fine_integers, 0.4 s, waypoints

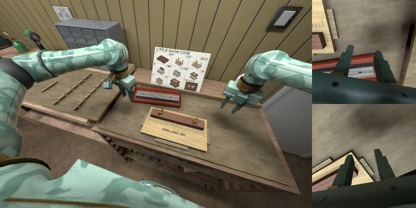R 516 -207 150, 1 0 -100, -32 -95 0, 38. L 448 263 153, 0 -2 -100, 27 96 -1, 38. Base. Head 17 50. Camera 142 23 524, 61 19 -77, 29 -96 0
51558,-20713,14959,30978,-5069,88,3841,44774,26325,15344,4233,31101,-233,3839,0,0,0,2974,8725

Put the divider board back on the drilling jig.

54242,-26318,14888,31396,-26,63,3841,44578,34347,15376,-2900,31278,-148,3839,0,-6,-7,2981,8723
